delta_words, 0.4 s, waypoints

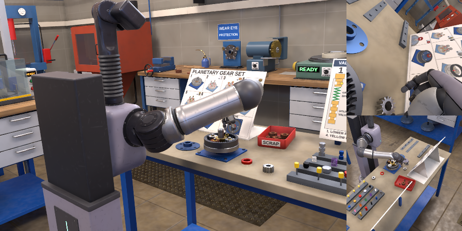R 202 412 1347, 1 100 0, -38 0 92, 28, tips 13 11 105, 12 68 106, 5 36 62, -8 34 55. Base. Camera 1268, -2 24 97, 100 6 0

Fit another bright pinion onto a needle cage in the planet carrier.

R left 1 down 35 away 1 cw 7t500500500i500500500m500500500r500500499 B500500500
